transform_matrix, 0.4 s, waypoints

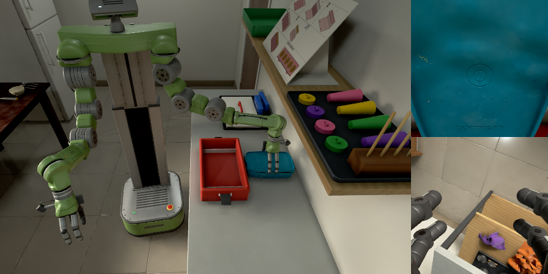R 666 -195 951, 37 7 -93, -91 -17 -37, 76, tips 18 -46 147, 18 46 146, -18 46 146, -18 -46 146. L 348 701 842, 5 3 -100, 98 -18 5, 126, tips 18 85 140, 18 -85 139, -18 -85 139, -18 85 139. Base. Camera 1209 174 1796, -75 15 -64, 18 98 1
right matrix: 0.178 -0.912 0.369 0.666 -0.984 -0.165 0.065 -0.195 0.002 -0.375 -0.927 0.951; gripper: 0.076; thumb: 0.018 -0.046 0.147; index: 0.018 0.046 0.146; middle: -0.018 0.046 0.146; ring: -0.018 -0.046 0.146
left matrix: 0.180 0.982 0.052 0.348 0.983 -0.181 0.027 0.701 0.036 0.046 -0.998 0.842; gripper: 0.126; thumb: 0.018 0.085 0.140; index: 0.018 -0.085 0.139; middle: -0.018 -0.085 0.139; ring: -0.018 0.085 0.139
base: 0.000 0.000 0.000

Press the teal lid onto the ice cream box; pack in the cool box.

right gripper: 0.077; thumb: 0.018 -0.046 0.146; index: 0.018 0.047 0.147; middle: -0.018 0.047 0.147; ring: -0.018 -0.047 0.147
left matrix: 0.180 0.982 0.054 0.353 0.983 -0.182 0.028 0.705 0.037 0.048 -0.998 0.840; thumb: 0.018 0.067 0.146; index: 0.018 -0.058 0.149; middle: -0.018 -0.058 0.149; ring: -0.018 0.059 0.149
